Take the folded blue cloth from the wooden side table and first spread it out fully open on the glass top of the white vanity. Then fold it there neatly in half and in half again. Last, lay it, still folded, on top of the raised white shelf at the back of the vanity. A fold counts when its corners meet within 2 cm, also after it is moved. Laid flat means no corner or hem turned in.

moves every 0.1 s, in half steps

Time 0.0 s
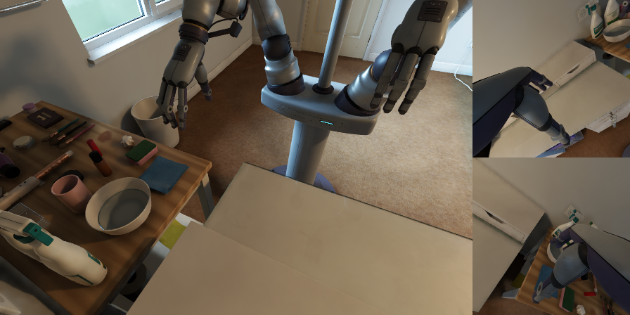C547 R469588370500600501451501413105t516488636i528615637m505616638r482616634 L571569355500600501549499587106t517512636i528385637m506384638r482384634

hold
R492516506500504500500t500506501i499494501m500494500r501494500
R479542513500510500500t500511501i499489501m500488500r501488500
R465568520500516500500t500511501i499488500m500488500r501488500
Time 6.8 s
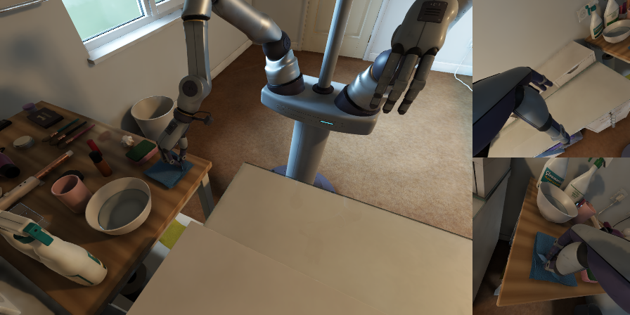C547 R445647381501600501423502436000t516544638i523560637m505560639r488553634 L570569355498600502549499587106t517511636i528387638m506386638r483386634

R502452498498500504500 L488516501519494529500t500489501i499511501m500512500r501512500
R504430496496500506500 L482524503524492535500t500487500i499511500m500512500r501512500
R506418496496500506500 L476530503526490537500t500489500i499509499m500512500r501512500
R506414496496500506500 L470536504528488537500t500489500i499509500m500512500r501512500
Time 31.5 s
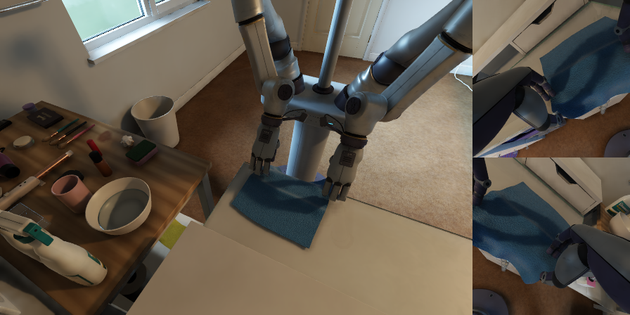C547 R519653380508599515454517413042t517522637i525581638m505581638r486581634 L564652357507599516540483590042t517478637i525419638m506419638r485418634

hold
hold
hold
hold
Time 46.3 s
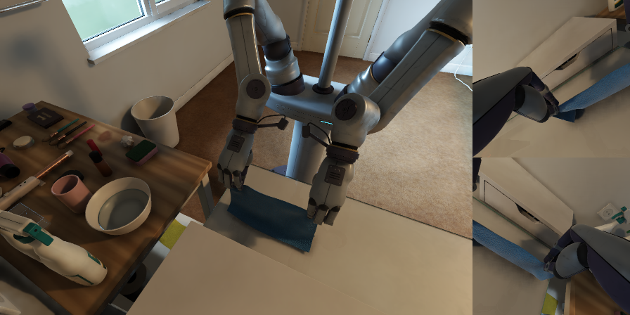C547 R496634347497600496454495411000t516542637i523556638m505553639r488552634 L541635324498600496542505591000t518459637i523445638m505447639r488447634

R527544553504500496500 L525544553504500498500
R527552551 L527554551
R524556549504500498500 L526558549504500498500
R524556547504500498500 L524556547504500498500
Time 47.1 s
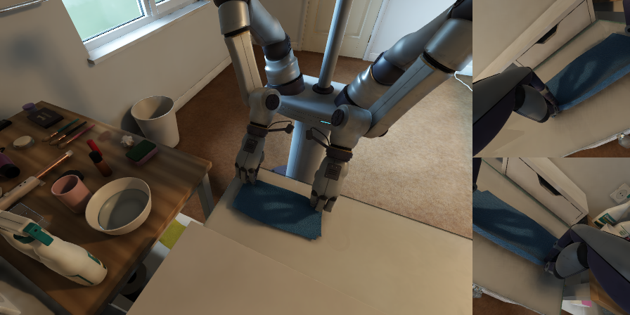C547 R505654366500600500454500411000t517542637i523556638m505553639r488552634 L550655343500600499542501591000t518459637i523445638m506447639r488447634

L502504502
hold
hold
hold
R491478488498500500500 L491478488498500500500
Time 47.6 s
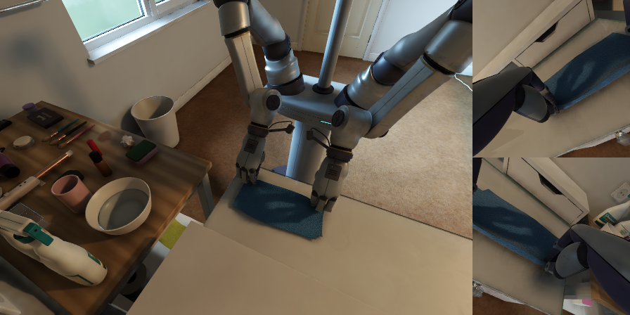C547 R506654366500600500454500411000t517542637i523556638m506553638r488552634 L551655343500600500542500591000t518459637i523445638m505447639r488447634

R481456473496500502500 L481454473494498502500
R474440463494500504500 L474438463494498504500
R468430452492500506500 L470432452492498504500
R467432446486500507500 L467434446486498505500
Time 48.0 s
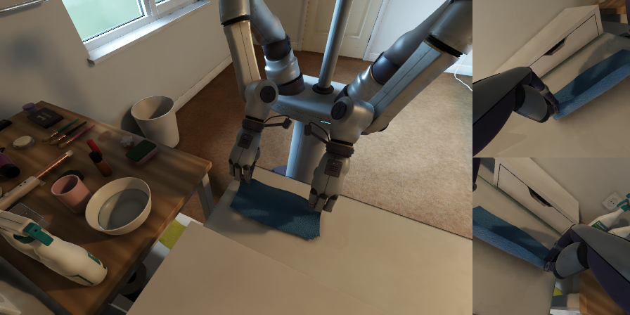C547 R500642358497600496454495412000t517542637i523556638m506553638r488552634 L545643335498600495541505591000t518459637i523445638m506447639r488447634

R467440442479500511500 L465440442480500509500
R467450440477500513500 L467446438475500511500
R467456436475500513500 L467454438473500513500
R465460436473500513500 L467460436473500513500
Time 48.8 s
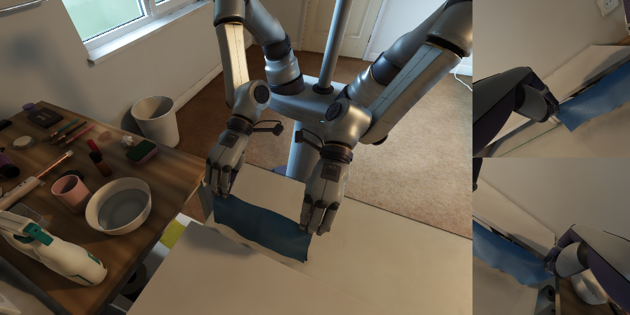C547 R486623331481591464458459419000t517542637i523556638m506553638r488552634 L531624308484591463537541584000t518459637i523445638m505447638r488447634

R496496492496500502500
hold
hold
hold
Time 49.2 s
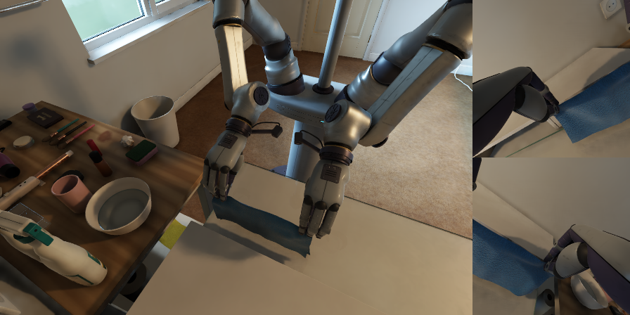C547 R485622330480590462458457420000t517542637i523556638m505553638r488552634 L531623307483591461537542583000t518459637i523445638m505447638r488447634

hold
hold
hold
hold
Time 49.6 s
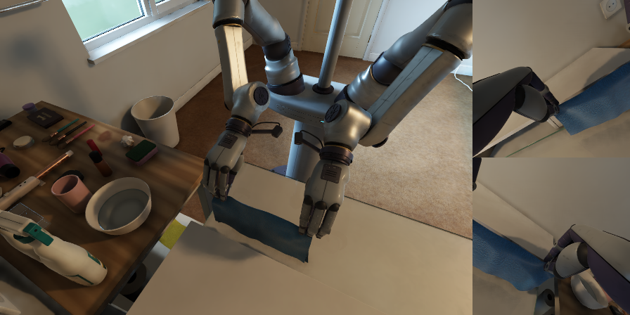C547 R485622330480590462458457420000t517542637i523556638m506553638r488552634 L531623307483591461537542583000t518459637i523445638m506447638r488447634

hold
hold
hold
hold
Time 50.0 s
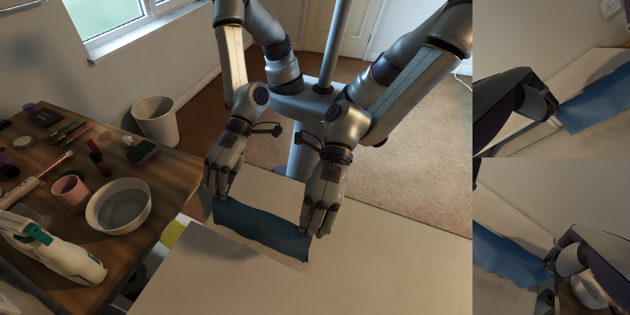C547 R485622330480590462458457420000t517542637i523556638m506553638r488552634 L531623307483591461537542583000t518459637i523445638m505447638r488447634

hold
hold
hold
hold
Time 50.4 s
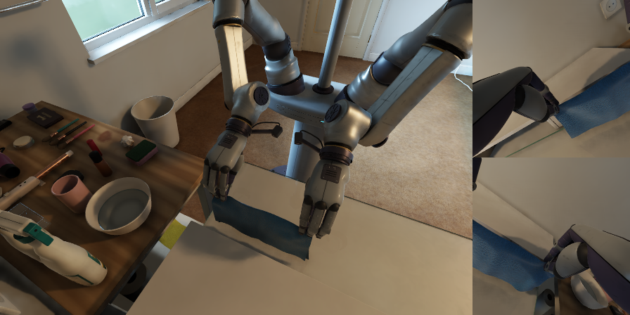C547 R485622330480590462458457420000t517542637i523556638m505553638r488552634 L531623307483591461537542583000t518459637i523445638m506447638r488447634

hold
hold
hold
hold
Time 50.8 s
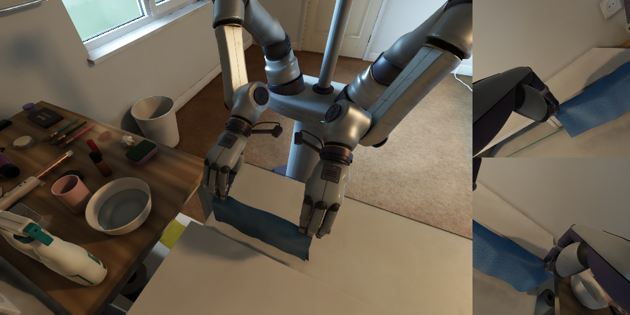C547 R485622330480590462458457420000t517542637i523556638m505553638r488552634 L531623307483591461537542583000t518459637i523445638m505447638r488447634

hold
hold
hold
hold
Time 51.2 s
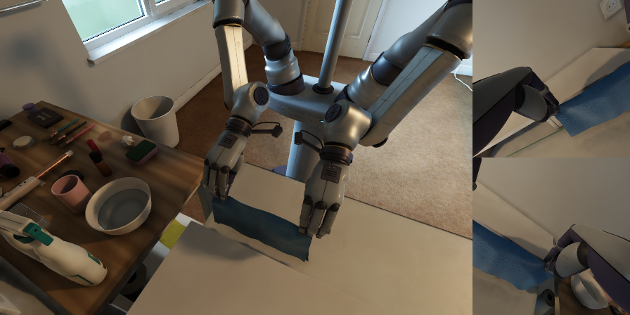C547 R485622330480590462458457420000t517542637i523556638m506553638r488552634 L531623307483591461537542583000t518459637i523445638m506447638r488447634

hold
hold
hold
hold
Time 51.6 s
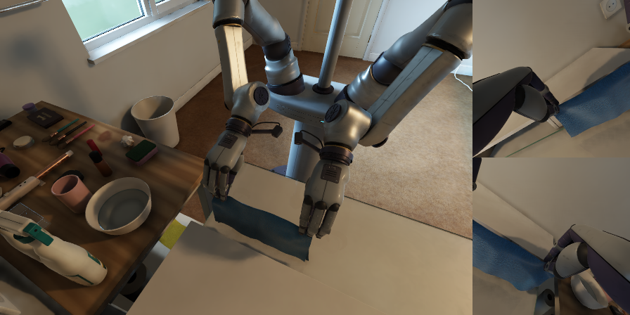C547 R485622330480590462458457420000t517542637i523556638m506553638r488552634 L531623307483591461537542583000t518459637i523445638m506447638r488447634

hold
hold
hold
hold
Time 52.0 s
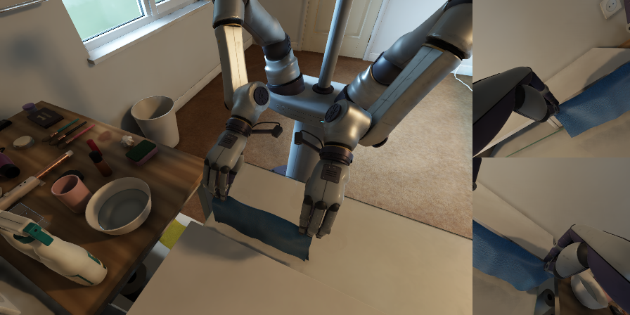C547 R485622330480590462458457420000t517542637i523556638m505553638r488552634 L531623307483591461537542583000t518459637i523445638m506447638r488447634

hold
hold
R502510504492500504500 L502510504492498504500
R503520510486500509500 L503520510484498507500
R509528518486500507500 L507530518484498507500
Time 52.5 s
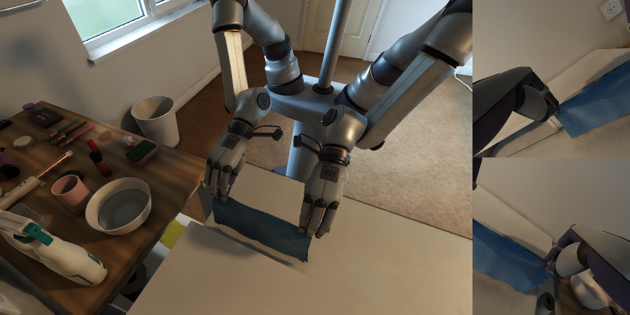C547 R486625332477587456460450423000t517542637i523556638m505553638r488552634 L531626309480587455534549580000t518459637i523445638m505447638r488447634

R515532527490500505500 L513534527490498505500
R518538535500500500500 L518536537500500500500
R522540543508500496500 L522538543506500496500
R524540547510500495500 L524542545510500497500
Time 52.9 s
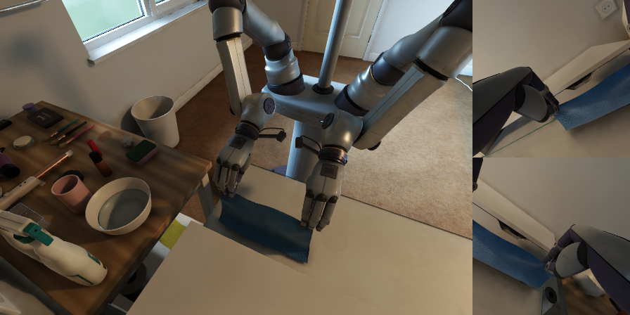C547 R490633340477587457460451423000t517542637i523556638m506553638r488552634 L535634317481587455534549580000t518459637i523445638m506447638r488447634

R524544545510500495500 L524546545510500497500
R524550545508500496500 L524550545510500495500
R522556545508500496500 L522556545508500494500
R522556543508500496500 L522556543506498496500
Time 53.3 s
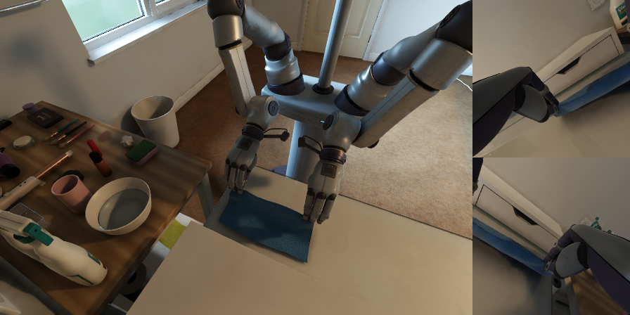C547 R495644350480590462458457420000t517542637i523556638m505553638r488552634 L541645327484590460535543583000t518459637i523445638m506447638r488447634

R522554539506502496500 L518554541506498496500
R518546533506502498500 L514546535506498496500
R515536525506502498500 L513536527
R509522514 L507520516502500498500
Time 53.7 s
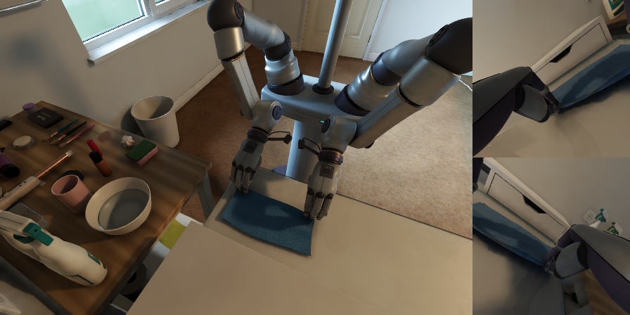C547 R499653357481592466456461419000t517542637i523556638m506553638r488552634 L544654334486592463535539585000t518459637i523445638m506447638r488447634

L502508504
L500502500502500500500
hold
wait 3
Rt503526489i499486493m500493495r500503500 Lt502474489i499514494m500507495r500497501
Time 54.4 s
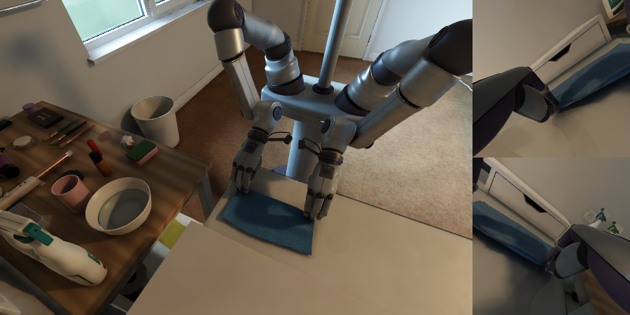C547 R499654357481592466456461419000t517542637i523556638m505553638r488552634 L544654335486592464535539585000t518459637i523445638m505447638r488447634

Rt501507497i500502499m500508499r499511501 Lt500491496i500499499m500492499r499492500
Rt500487500i502519500m500522500r498523502 L500498500t499513500i502480500m500478500r498472502
Rt500477500i502522500m500526500r498521500 Lt499520500i502475500m500475500r498474500
Ri502516500 Lt499522501m500484499r498482499
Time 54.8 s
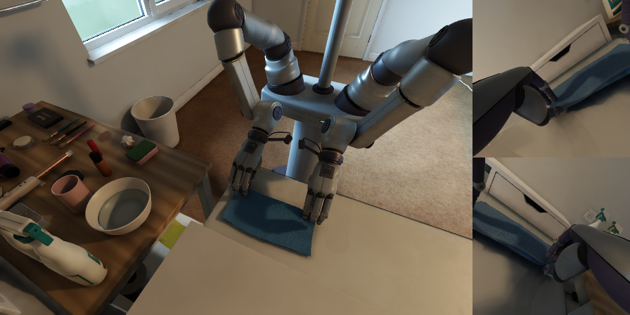C547 R499654357481592466456461419024t517532637i524572638m506573638r486573635 L544654335486592464535539585024t517468636i524428639m506428638r486423635

Rt500489500i501509500r499508498 Lt500511501i501490499m500490500
Rt500495500r499506499
Rt500496501 Lt500503500m500497500
Rt500496501 Lt500504500
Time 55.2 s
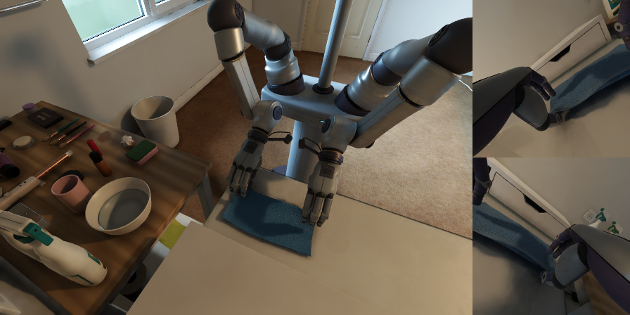C547 R499653357481592466456461419042t517523636i525581638m505581638r485582634 L544654335486592464535539585043t517477636i525418638m506418638r485417634

Rt500496501
R500502502t500495501
R500500502 L500500500t500504501
R500498500 L500498500
R500498500 L500496500t500504501
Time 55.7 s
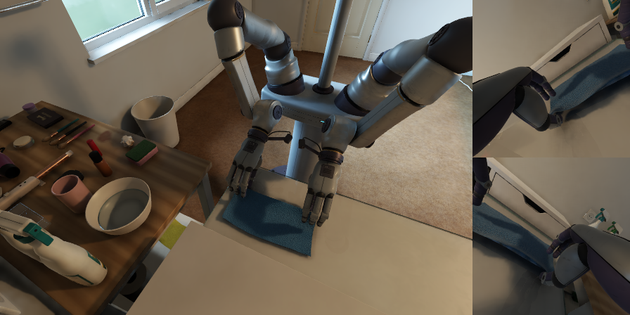C547 R499653357481592467456462419044t517520637i525581638m505582638r485582634 L544654335486592464535539585045t516479637i525418638m506418637r485417634

R498488500502498498500 L502486498504502498500
R496470500510498493500 L502468496512502497500t500502500
R490448501519502489500t500501499 L498454494518498493500t500499500
R480432509527504485500t500502499 L492450496520492491500t500498500
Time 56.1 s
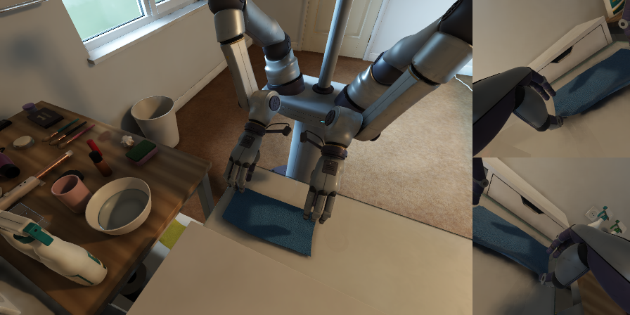C547 R498645358487596476454473416045t517519637i525581638m505582638r485582634 L544647334490596474536528589047t516481637i525418638m505418637r485417634

R461426524527502485500 L484456495522480495500
R442434541521502487500t500501500 L478470493520466497500
R425444552517504489500 L474478493520456497500
R419446558516502491500 L472482493520450499500
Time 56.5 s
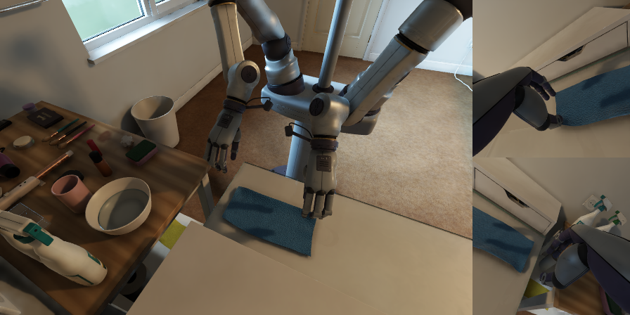C547 R485632368496600492450491414044t517521637i525581638m505582638r485582634 L539640333496599488511513599045t516480637i525418638m506418637r485417634

R423450556516502491500 L472484495518452499500
R421454556518504491500 L468488494518452497500
R423460560514500493500 L468492496514452497500
R425468564508496498500 L468498502508452496500
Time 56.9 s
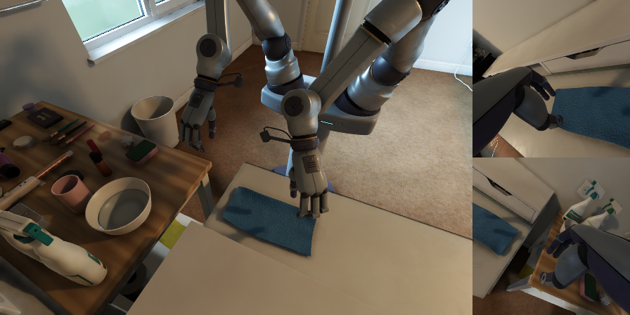C547 R468622381502600502450503414044t517521637i525581638m505582638r485582634 L533638333499600499475500597045t516480637i525418638m506418637r485417634

R418474570504494502500 L464502504502448498500
R422482570502494502500 L462508506500448498500
R429486564500494500500 L458510508498448498500
R443490553500494500500 L458510508498448498500
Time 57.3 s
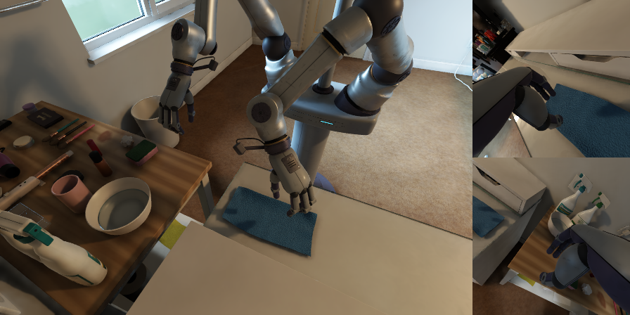C547 R452618395502600503454503411044t517521637i525581638m506582638r485582634 L524639334500600499440501580045t516480637i525418638m505418637r485417634

R462494534 L458510508500448498500
R481498515 L458510508500448498500
L460510508498454500500
L468508506498462500500
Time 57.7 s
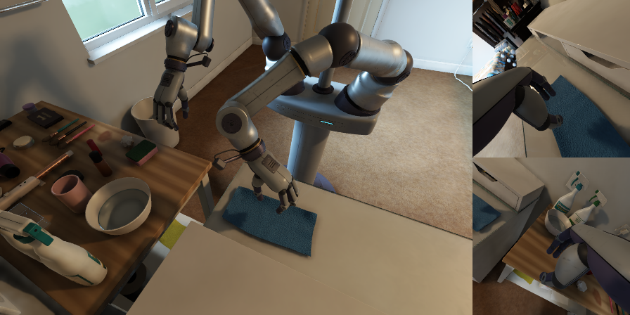C547 R448617399502600503455503411044t517521637i525581638m506582638r485582634 L515641336501600499415501553045t516480637i525418638m506418637r485417634

L476506503500474500500
L488502501500488500500
hold
hold
L500500498
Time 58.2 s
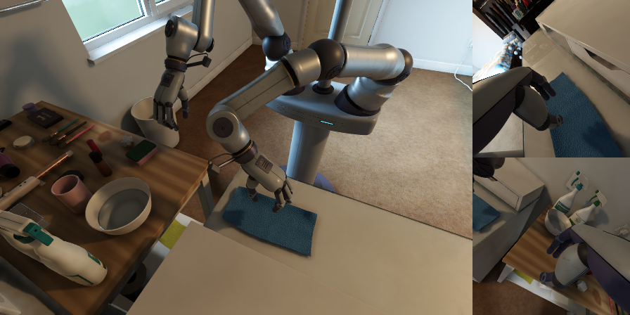C547 R448617399502600503455503411044t517521637i525581638m506582638r485582634 L513642336501600499411502545045t516480637i525418638m505418637r485417634

hold
L500502498
L500520496
L500542492500500498500
L499552490
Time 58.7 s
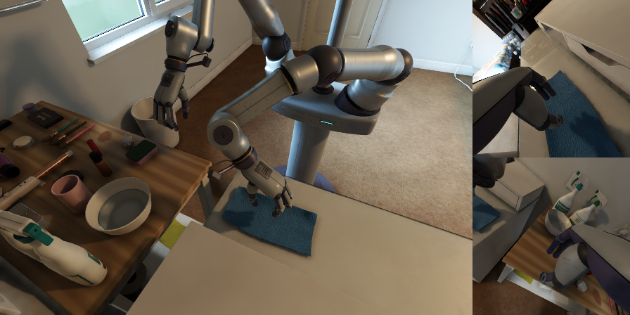C547 R448617399502600503455503411044t517521637i525581638m506582638r485582634 L513648335502600499411502545045t516480637i525418638m505418637r485417634

L498554492
L500546496
L500538500
L500520500
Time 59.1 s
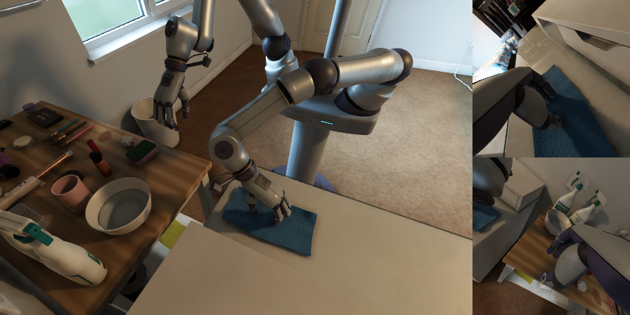C547 R448617399502600503455503411044t517521637i525581638m506582638r485582634 L513656334502600499411502545045t516479637i525418638m505418637r485417634

L500506500t500499500
hold
Lt501499499
Lt501497500i500503500m500502501r500503500
Lt501494500i499506500m500504501r500505500
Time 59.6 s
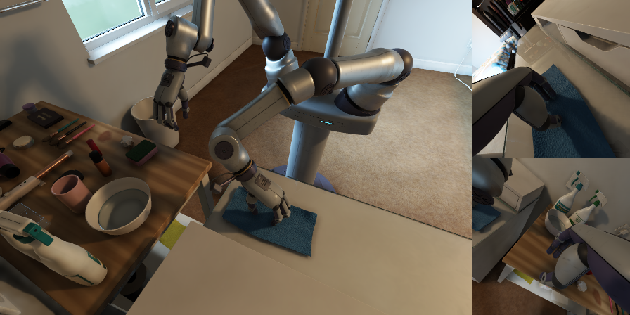C547 R448617399502600503455503411044t517521637i525581638m505582638r485582634 L512657334502600499411502545042t516478637i525420638m505419638r486419634

L502504500t501495500m500505500r500505500
L502504500t500495500i499506500m500506500r500505500
Lt500495500i499506500m500506500r500505500
Li499506500m500506500r500505500
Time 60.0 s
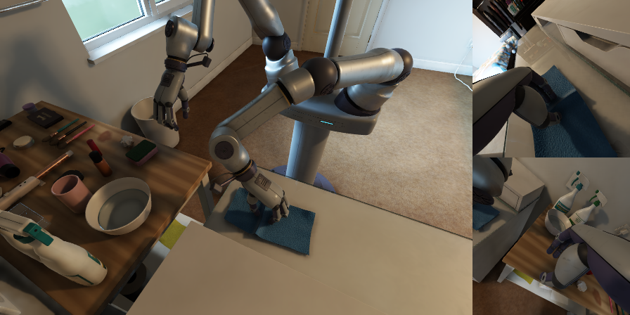C547 R448617399502600503455503411044t517521637i525581638m506582638r485582634 L513657334502600499411502545029t516472637i524428638m506426638r486426634

Lt500495500i499506500m500506500r500505500
Lt500495500i499506500m500506500r500505500
Lt501495500i499506500m500506500r500505500
Lt501495500i499506500m500506500r500505500
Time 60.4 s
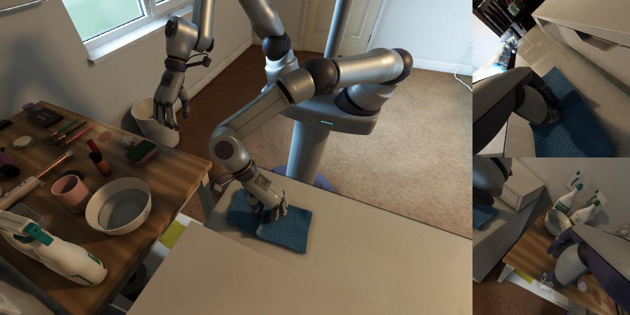C547 R448617399502600503455503411044t517521637i525581638m506582638r485582634 L513657334502600499411502545016t516467637i524436638m505434638r487432634

Lt501495500i499506500m500506500r500505500
Lt500495500i499506500m500506500r500505500
Lt500494500i499507500m500506500r500505500
Lt500494500i499507499m500506500r500505500
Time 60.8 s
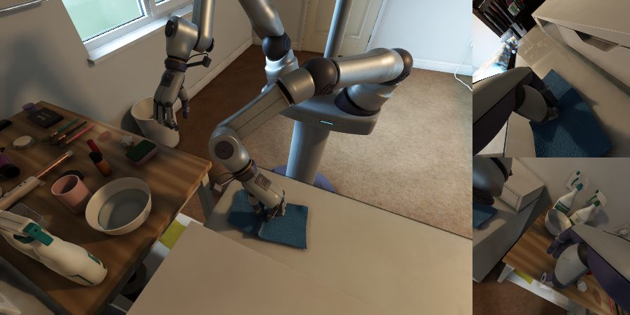C547 R448617399502600503455503411044t517521637i525581638m505582638r485582634 L513656334502600499411502545006t516464638i523443639m505439639r487439634

L500504502r500505500
Lt501486496i499508497m500506497r501508500
Lt503474491i499515494m500510495
Lt504465485i498520491m500512493
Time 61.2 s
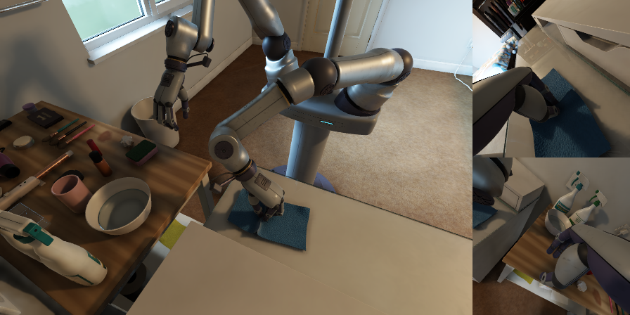C547 R448617399502600503455503411044t517521637i525581638m506582638r485582634 L513656334502600499411502545001t516461637i523445638m506443638r488446634

Lm500510495
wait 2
L500478500
L500448500
L500424500
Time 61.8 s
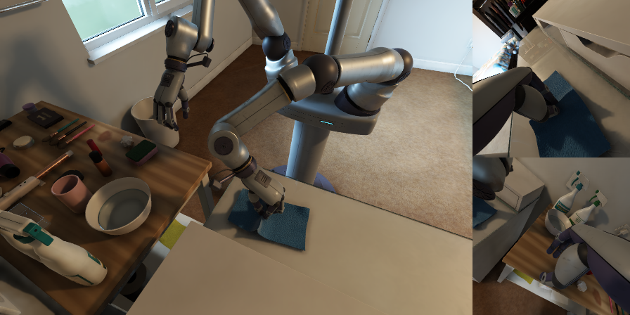C547 R448617399502600503455503411044t517521637i525581638m506582638r485582634 L513651334502600499411502545000t516461637i523445638m505444638r488447634

L502414502
L502408502
L502408500
L508418496
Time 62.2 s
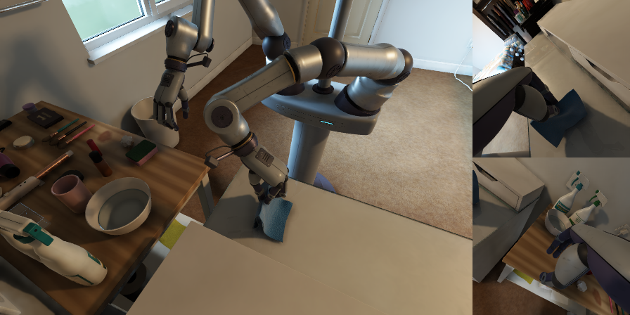C547 R448617399502600503455503411044t517521637i525581638m505582638r485582634 L513631334502600499411502545000t516461637i523445638m505444638r488447634

L516438493
L527482485
L537522480
L545538476
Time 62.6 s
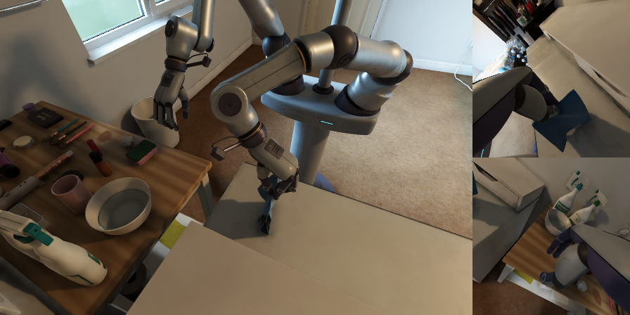C547 R448617398502600503455503411044t517521637i525581638m506582638r485582634 L519626331502600499411502545000t516461637i523445638m505444638r488447634

L547534476
L549536474
L549536474
L549540474
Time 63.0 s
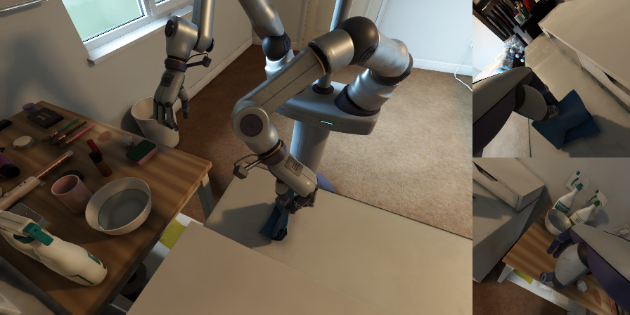C547 R448617399502600503455503411044t517521637i525581638m505582638r485582634 L529634326502600499411502545000t516461637i523445638m506444638r488447634

L549546474498500500500
L545550476
L543550476
L543552476500500498500
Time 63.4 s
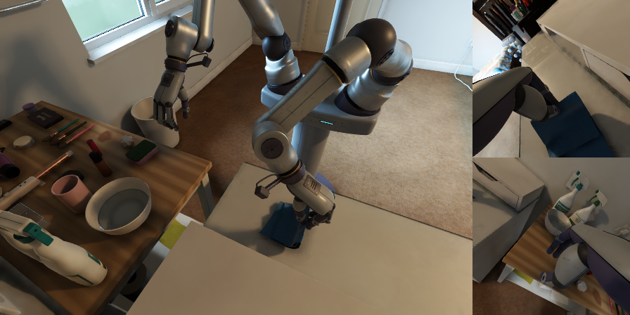C547 R448617399502600503455503411044t517521637i525581638m506582638r485582634 L540645321502600499411503545000t516461637i523445638m506444638r488447634

L541548478
L535542482498500498500
L527532487498500498500
L514516493498500498500
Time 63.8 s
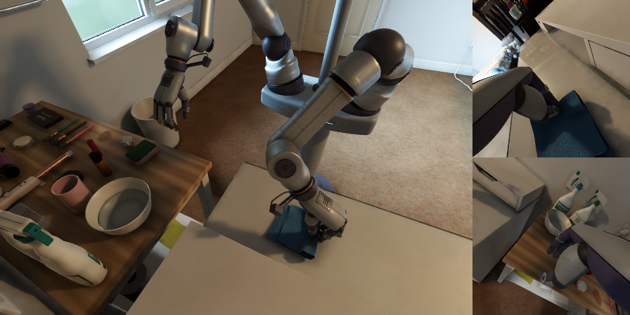C547 R448617399502600503455503411044t517521637i525581638m506582638r485582634 L547654317504600498411504545000t516461637i523445638m506444638r488447634

hold
hold
hold
R513504479500488500500t500505500i500495500m500495500r500495500
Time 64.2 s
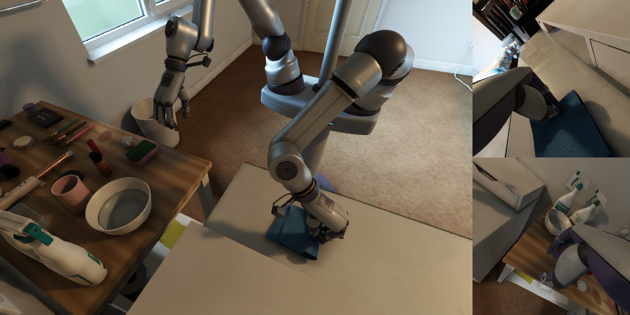C547 R448617398502600503455503411044t517521637i525581638m506581638r485582634 L548654317504600497411505545000t516461637i523445638m506444638r488447634

R526510457500476500500t500510500r501490500 L500502500
R530512451500472500500t500505500i499495500m500495500r500495500
R526510455498474500500t500504500i499495500m500495500r500495500
R526510455498474500500t500499500i500499500m500499500
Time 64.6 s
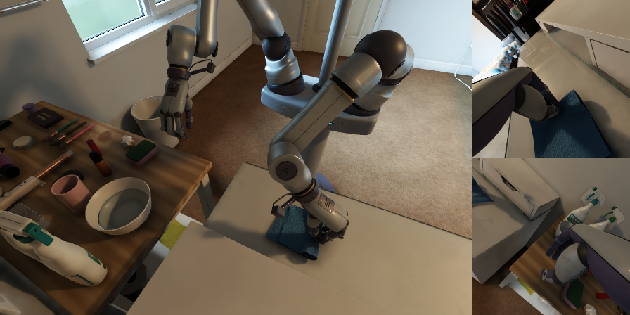C547 R455620388501600502474502404029t517528637i525574638m506574638r486574634 L548655317504600497411505545000t516461637i523445638m506444638r488447634

R528510453500474500500t500509498i500495499m500498499
R535512446500470500500t500503500i500498500m500498500
R541514440500464498500t500506499i500496499m500497499
R543518434498460500500t500498501i500500501m500499500
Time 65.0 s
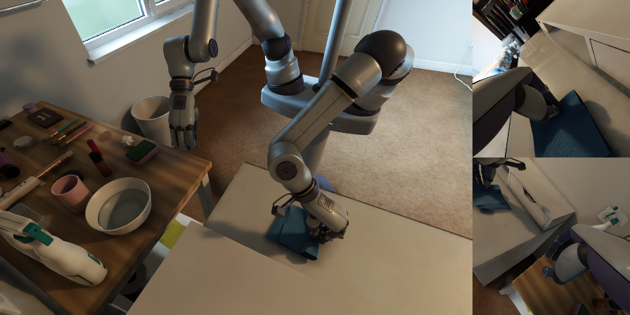C547 R462623376500600502497502400021t517534636i524571637m505572637r486572634 L548655317504600497411505545000t516461637i523445638m505444638r488447634

R550522424498456500500t500504499i500497499m500499499
R554526423498456500500t501510497i500494498m500497499
R554528423496456498500t500498501i500501500m500500501
R554534425494460498500
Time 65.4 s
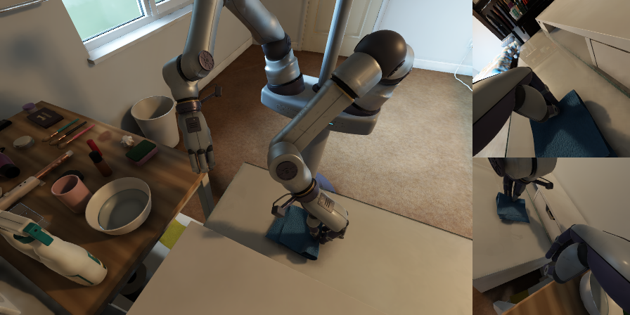C547 R474629359501600499530499405017t517536636i524569637m506571637r486572634 L548655317504600497411505545000t516461637i523445638m505444638r488447634

R554540425494460498500t499493502
R552540431494462496500
R551542433492464496500
R553542433492464496500
